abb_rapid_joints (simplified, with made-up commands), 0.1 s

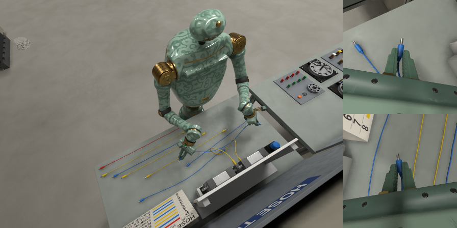R joints 4 9 -12 114 18 -130 117, 389 -334 109, 25 -57 -78, -92 -39 -1, 11. L joints 17 19 -37 109 35 -133 129, 435 240 109, 41 46 -79, 75 -66 1, 12. Torso joints 470. Base. Camera 629 -458 1132, -47 18 -86, 47 88 -6
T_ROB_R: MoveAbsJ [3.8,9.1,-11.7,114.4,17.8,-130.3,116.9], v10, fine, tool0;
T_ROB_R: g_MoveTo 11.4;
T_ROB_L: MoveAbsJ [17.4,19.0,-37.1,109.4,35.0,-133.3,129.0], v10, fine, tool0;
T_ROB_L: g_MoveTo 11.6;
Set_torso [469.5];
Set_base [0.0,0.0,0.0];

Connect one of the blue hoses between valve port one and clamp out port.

T_ROB_R: MoveAbsJ [-3.4,12.6,-14.7,124.7,19.9,-129.4,112.3], v500, fine, tool0;
T_ROB_R: g_MoveTo 0.4;
T_ROB_L: MoveAbsJ [10.1,20.5,-34.8,119.1,35.7,-138.6,130.1], v400, fine, tool0;
T_ROB_L: g_MoveTo 0.3;
Set_base [0.1,0.0,0.0];
